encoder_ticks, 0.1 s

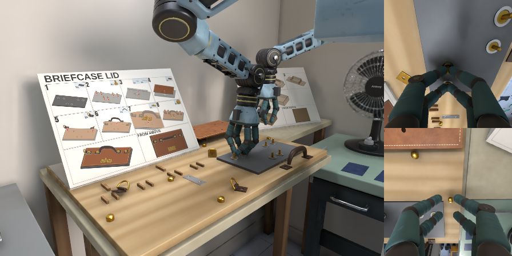R joints 69 48 -101 110 -113 71 -23, 394 -172 94, 0 0 -100, 0 -100 0, 20, tips 19 -18 131, 19 18 131, -19 18 131, -19 -18 131. L joints 72 18 -117 103 -115 73 -85, 326 56 47, 0 15 -99, -100 0 0, 1, tips 18 8 131, 19 -9 131, -19 -6 130, -19 5 130. Torso joints 834. Base. Camera -135 660 314, 72 -64 -26, -67 -75 -1
2837,2599,899,3304,760,2852,1790,20,19,-18,131,19,18,131,-19,18,131,-19,-18,131,2870,2248,722,3215,736,2875,1076,1,18,8,131,19,-9,131,-19,-6,130,-19,5,130,834,0,0,2048

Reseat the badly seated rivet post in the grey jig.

2837,2598,899,3303,760,2852,1790,20,19,-19,131,19,18,131,-19,18,131,-19,-18,131,2868,2246,721,3208,738,2875,1072,0,18,1,128,19,3,127,-19,1,126,-19,-2,127,834,0,0,2048
